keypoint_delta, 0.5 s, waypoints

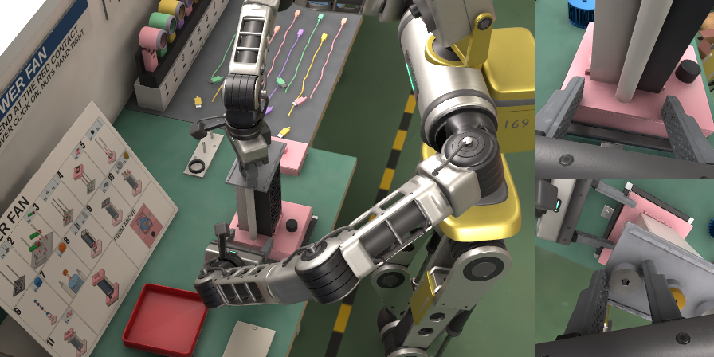R -83 1216 1109, 0 100 -1, -37 1 93, 32. L -89 1399 1094, 29 41 86, 95 0 -32, 73. Base. Camera 1459, -3 74 67, 100 4 0

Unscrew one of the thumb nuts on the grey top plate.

R500500500445501511554500490 L500503499501502500501502500
